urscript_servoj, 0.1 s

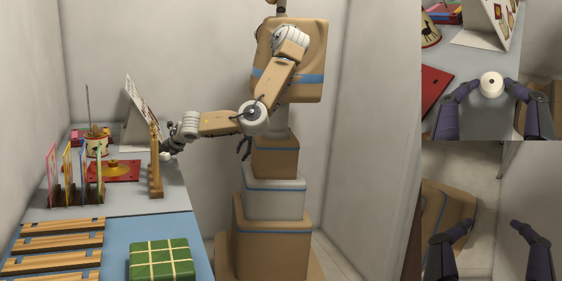R joints -46 12 -1 96 -2 -25 87, 114 -332 611, 40 -1 -92, 25 -96 12, 69, tips 0 -43 146, 0 42 147. L joints 26 33 -29 74 -54 -5 113, 465 177 804, 38 -69 -61, -88 -48 0, 41, tips 0 29 146, 0 -28 146. Torso joints 530. Base. Camera 307 1568 1341, -2 -95 -32, -100 1 2
servoj([-0.7952, 0.2067, -0.0240, 1.6680, -0.0431, -0.4431, 1.5113]) # right
rq_move(116) # right
set_thumb([0.000, -0.043, 0.146]) # right
set_index([0.000, 0.042, 0.147]) # right
servoj([0.4591, 0.5673, -0.5121, 1.3001, -0.9433, -0.0791, 1.9765]) # left
rq_move(173) # left
set_thumb([0.000, 0.029, 0.146]) # left
set_index([0.000, -0.028, 0.146]) # left
set_torso([0.530])
set_base([0.000, 0.000, 0.0000])

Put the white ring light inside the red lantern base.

rq_move(115) # right
set_index([0.000, 0.043, 0.147]) # right
servoj([0.4608, 0.5948, -0.4743, 1.4163, -0.9914, -0.1280, 2.0777]) # left
rq_move(203) # left
set_thumb([0.000, 0.017, 0.143]) # left
set_index([0.000, -0.013, 0.142]) # left
